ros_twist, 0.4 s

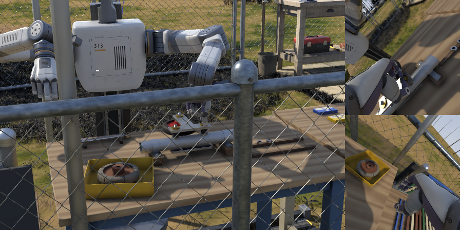R 609 -206 222, 0 0 -100, 100 0 0, 45, tips 15 17 124, 24 76 126, 6 77 125, -10 40 66, -21 39 59. L 574 270 101, 0 -2 -100, 99 -14 0, 6, tips 21 -32 107, 18 -61 108, 6 -45 62, -10 -42 56, -22 -42 51. Base. Camera 2090 -86 651, -94 16 -31, 17 98 -2

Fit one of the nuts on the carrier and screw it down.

right_twist: {linear: {x: 0.000, y: 0.000, z: 0.000}, angular: {x: 0.00, y: 0.00, z: 0.00}}
right_gripper: {position: 0.045}
right_thumb: {thumb_x: 0.000, thumb_y: 0.000, thumb_z: 0.000}
right_index: {index_x: 0.000, index_y: 0.000, index_z: 0.000}
right_middle: {middle_x: 0.000, middle_y: 0.000, middle_z: 0.000}
right_ring: {ring_x: 0.000, ring_y: 0.000, ring_z: 0.000}
right_little: {little_x: 0.000, little_y: 0.000, little_z: 0.000}
left_twist: {linear: {x: -0.002, y: 0.000, z: -0.001}, angular: {x: 0.01, y: 0.01, z: -0.08}}
left_gripper: {position: 0.000}
left_thumb: {thumb_x: 0.000, thumb_y: 0.000, thumb_z: 0.000}
left_index: {index_x: 0.000, index_y: 0.000, index_z: 0.000}
left_middle: {middle_x: 0.000, middle_y: 0.000, middle_z: 0.000}
left_ring: {ring_x: 0.001, ring_y: -0.004, ring_z: -0.002}
left_little: {little_x: 0.000, little_y: 0.000, little_z: 0.000}
cmd_vel: {linear: {x: 0.000, y: 0.000}, angular: {z: 0.000}}
